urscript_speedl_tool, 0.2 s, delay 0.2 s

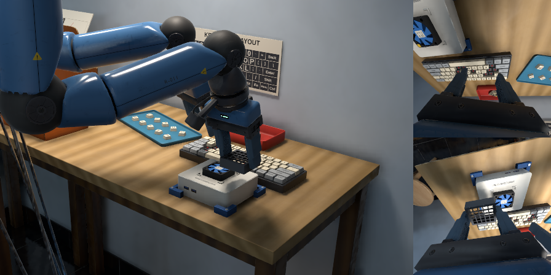R 77 384 910, 19 95 24, -79 1 62, 58. L 7 387 1094, 28 94 18, -54 0 84, 64. Base. Camera 491, 1 36 93, 100 -3 0

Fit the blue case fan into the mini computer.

speedl(in_tool([-0.007, 0.088, 0.028, 0.00, 0.00, 0.00]), a=5) # right
rq_move(138) # right
speedl(in_tool([-0.007, 0.038, 0.004, 0.04, -0.03, 0.06]), a=5) # left
rq_move(82) # left
set_base([0.000, 0.000, 0.00])
